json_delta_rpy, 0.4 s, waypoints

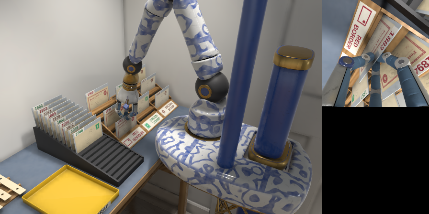R 423 4 111, 19 -4 -98, 98 0 19, 2, tips 0 -10 146, 7 5 146, -7 5 146. Base. Camera -192 815 704, 42 -77 -47, -87 -49 3

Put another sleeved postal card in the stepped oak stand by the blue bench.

{"arm": {"position": {"x": 2.7, "y": 7.3, "z": 32.3}, "rotation": {"roll": 0.0, "pitch": -0.1, "yaw": 0.0}, "grip": 0.13, "thumb": {"thumb_x": 0.0, "thumb_y": -7.1, "thumb_z": 0.0}, "index": {"index_x": 7.5, "index_y": 3.2, "index_z": 1.4}, "middle": {"middle_x": -7.5, "middle_y": 3.3, "middle_z": 1.3}}, "base": {"forward": 0.1, "left": 0.2, "turn_left": 0.0}}
